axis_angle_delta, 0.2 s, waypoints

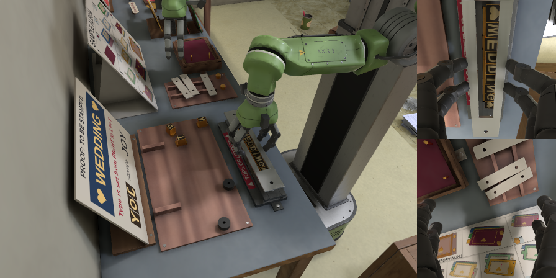R 460 -256 149, -1 0 -100, 42 91 0, 126, tips 18 -74 147, 18 74 147, -18 74 147, -18 -74 147. L 405 142 53, 0 0 -100, -99 13 0, 47, tips 18 31 146, 18 -32 146, -18 -31 146, -18 32 147. Base. Camera 727 585 633, -28 -63 -72, -92 40 1

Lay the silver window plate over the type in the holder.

right position: 0.0 0.0 0.0
left position: -0.8 0.1 -0.4; rotation: 0.13 0.99 0.09 0.4; gripper: 3.2; thumb: 0.0 -0.5 -0.1; index: 0.0 0.8 -0.1; middle: 0.0 0.9 -0.2; ring: 0.0 -0.9 -0.2
base: 0.0 0.0 0.0
